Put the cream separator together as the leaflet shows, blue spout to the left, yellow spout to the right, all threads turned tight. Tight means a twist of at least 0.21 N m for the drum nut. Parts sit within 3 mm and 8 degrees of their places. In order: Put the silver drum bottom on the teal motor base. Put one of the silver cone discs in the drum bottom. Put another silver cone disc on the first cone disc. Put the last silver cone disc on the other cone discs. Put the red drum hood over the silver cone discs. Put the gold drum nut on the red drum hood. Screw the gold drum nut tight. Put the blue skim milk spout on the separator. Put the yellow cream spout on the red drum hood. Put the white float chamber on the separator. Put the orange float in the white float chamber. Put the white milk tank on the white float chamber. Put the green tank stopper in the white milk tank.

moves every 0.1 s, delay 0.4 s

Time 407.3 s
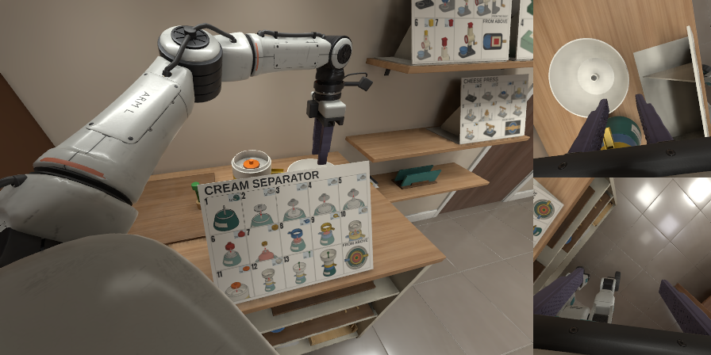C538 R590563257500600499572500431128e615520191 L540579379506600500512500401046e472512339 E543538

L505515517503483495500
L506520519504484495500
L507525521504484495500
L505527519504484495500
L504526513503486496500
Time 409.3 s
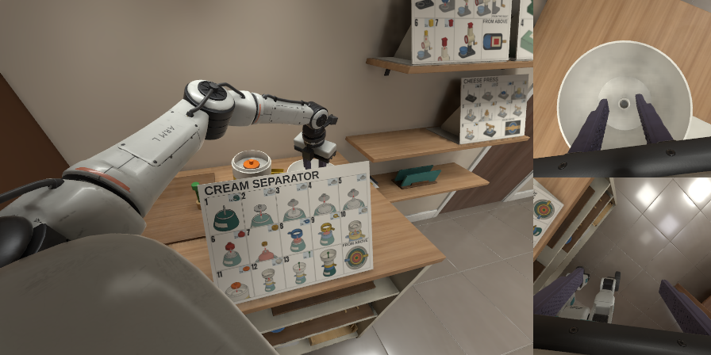C538 R590563257500600499572500431128e615520191 L546614400520595522572500431046e473531343 E543538

L500511499500500500460
L500505500500500500460
L500502500500500500460
L500501500500500500460
L500501500500500500477
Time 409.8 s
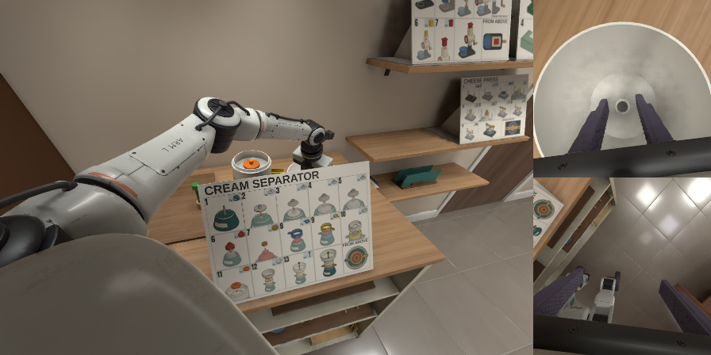C538 R590563257500600499572500431128e615521191 L547626399520595522572500431046e475538343 E543538

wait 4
L500492500
L500481500500499500500
L500464501500496499500e495478501
L500452500500493500500e496472499
L499447501500492500500e498471498
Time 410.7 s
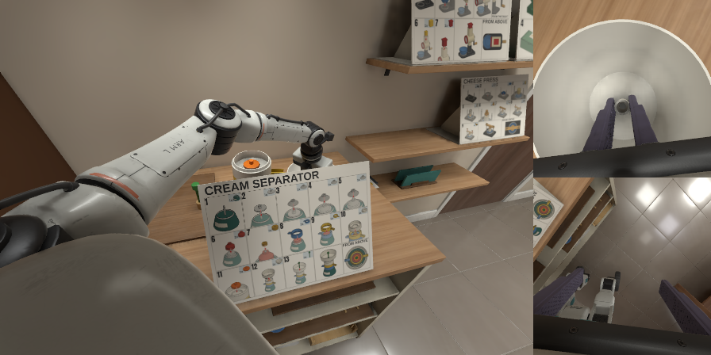C538 R590563257500600499572500431128e615521191 L547627400520595522572500431023e475539343 E543538

L499447501500492500500
L499446500500492500500
L500446500500491500500
L499446500500491500500
L496447500500491500500e505475491
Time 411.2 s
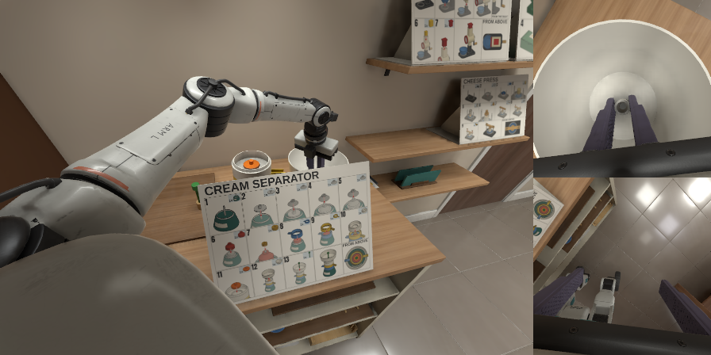C538 R590563257500600499572500431128e615521191 L546608400519595523578500438023e473527343 E543538

L491448498500490500500
L485449496500488500500
L474456494500487500500
L464465491500487500500
L456481488499488500500
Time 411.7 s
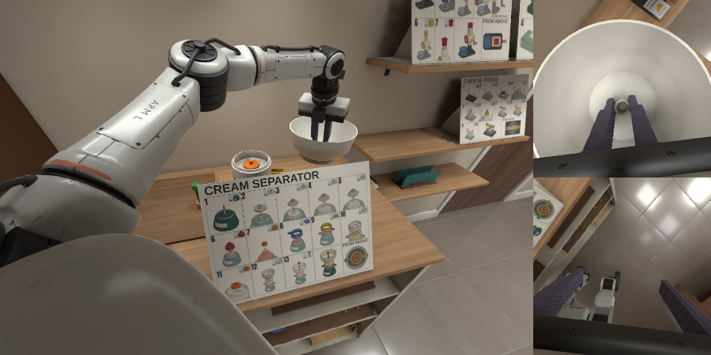C538 R590563257500600499572500431128e615520191 L545578400515595526588500452023e474514339 E543538

L450494486499489501500
L449506486499490501500
L449514486499491500500
L450517486499491500500e450520502
L451518487499491501500
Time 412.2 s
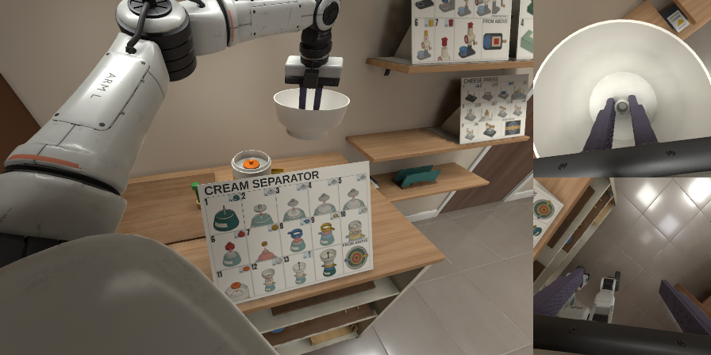C538 R590563257499600499572500431128e615521191 L529557396508595529597499474023e460503337 E543538

L455520488499491501500
L461521489499492500500
L474520492499494500500
L487517496500497501500
L496509498500499501500
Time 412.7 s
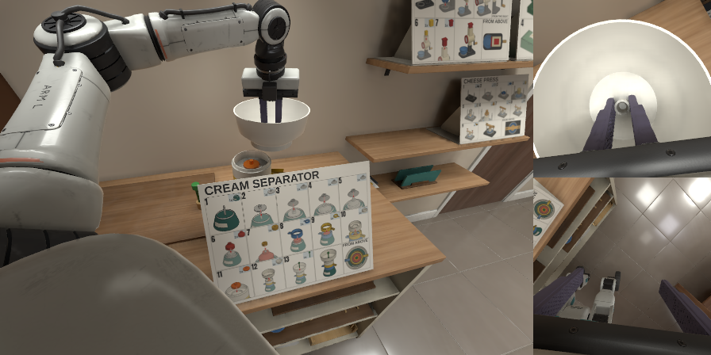C538 R590563257499600499572500431128e615521191 L502564389503595530600500492023e432509337 E543538

L499502499
hold
hold
L499504499
L499509498
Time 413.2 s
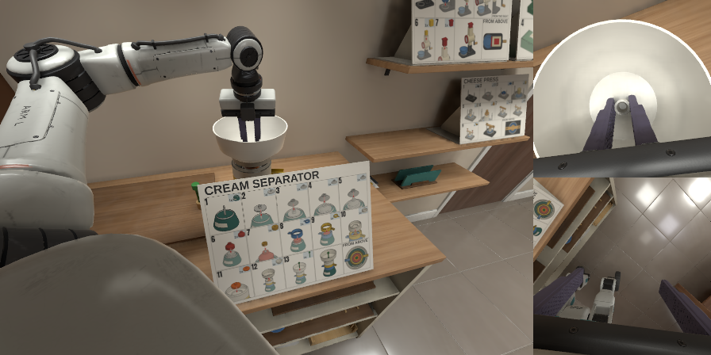C538 R590563257500600499572500431128e615520191 L489573385500595530600500502023e421517336 E543538

L499511498
L499510499500500500519
L500506500
L500502500
hold
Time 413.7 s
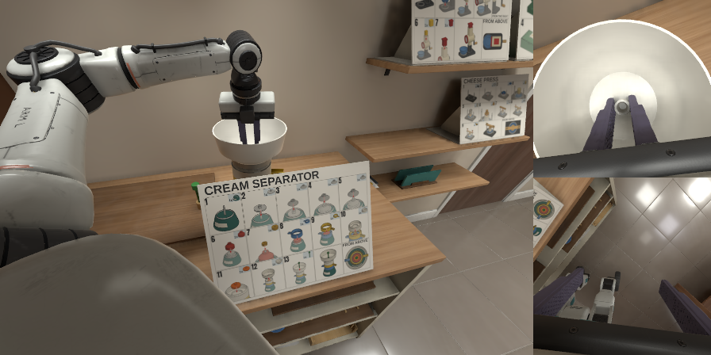C538 R590563257500600499572500431128e615520191 L489575385500596530600500501023e420518336 E543538

hold
hold
hold
hold
L500491500
